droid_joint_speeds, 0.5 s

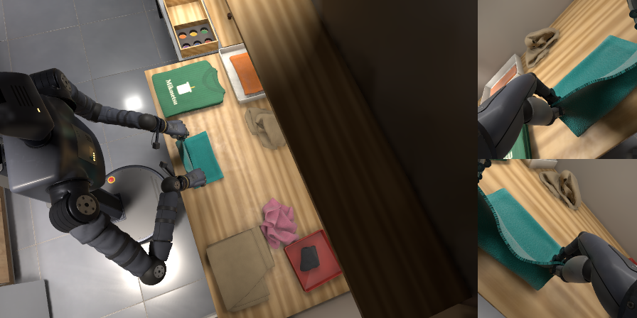R joints 32 49 -66 122 14 -65 59, 445 -143 854, 5 1 -100, 97 25 5, 0, tips 15 43 125, 22 54 127, 2 48 125, -13 47 122, -27 49 110. L joints 2 13 -34 121 -6 -79 28, 437 73 858, 6 -1 -100, -98 17 -6, 0, tips 15 -42 124, 22 -52 126, 6 -55 128, -13 -47 122, -28 -49 109. Torso joints 756. Base. Camera 429 -482 2136, 17 27 -95, 94 -35 7

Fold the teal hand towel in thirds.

[0.42, -0.34, -0.03, -0.63, 0.82, -0.27, -0.44, 1.00, 0.000, 0.000, 0.000, 0.000, 0.000, 0.000, 0.000, 0.000, 0.000, 0.000, 0.000, 0.000, 0.000, 0.000, 0.000, 0.60, -0.05, -0.03, -0.62, 0.58, -0.43, -0.01, 1.00, 0.000, 0.000, 0.000, 0.000, 0.000, 0.000, 0.000, 0.000, 0.000, 0.000, 0.000, 0.000, 0.000, 0.000, 0.000, 0.000, 0.000, 0.000, 0.000]
